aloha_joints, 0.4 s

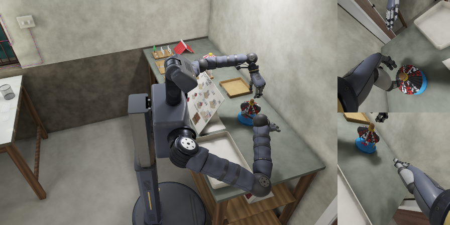R joints 71 26 -72 106 -127 74 -142, 524 15 197, 0 -1 -100, 78 62 0, 28, tips 56 104 74, 27 141 101, 4 153 102, -18 145 98, -40 120 89. L joints 72 57 -61 71 109 -81 -61, 582 350 218, 0 0 -100, -31 95 0, 38, tips 15 -20 124, 24 -73 125, 6 -74 125, -10 -40 66, -21 -39 59. Torso joints 717. Base. Camera -22 -912 1273, 4 74 -68, 100 -8 -3
[1.258, 0.990, -1.066, 1.238, 1.894, -1.421, -1.069, 0.40, 0.015, -0.020, 0.124, 0.024, -0.073, 0.125, 0.006, -0.074, 0.125, -0.010, -0.040, 0.066, -0.021, -0.039, 0.059, 1.242, 0.446, -1.258, 1.857, -2.210, 1.298, -2.473, 0.29, 0.056, 0.104, 0.074, 0.027, 0.141, 0.101, 0.004, 0.153, 0.102, -0.018, 0.145, 0.098, -0.040, 0.120, 0.089, 0.717, 0.000, 0.000, 0.000]

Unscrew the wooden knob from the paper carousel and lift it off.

[1.343, 0.811, -1.111, 0.938, 1.918, -1.744, -1.568, 0.40, 0.015, -0.021, 0.124, 0.024, -0.073, 0.125, 0.006, -0.074, 0.125, -0.010, -0.041, 0.066, -0.021, -0.039, 0.060, 1.178, 0.254, -1.331, 1.669, -2.274, 1.175, -2.582, 0.29, 0.056, 0.104, 0.074, 0.026, 0.143, 0.097, 0.005, 0.153, 0.102, -0.018, 0.145, 0.098, -0.040, 0.122, 0.086, 0.717, 0.000, 0.000, 0.000]
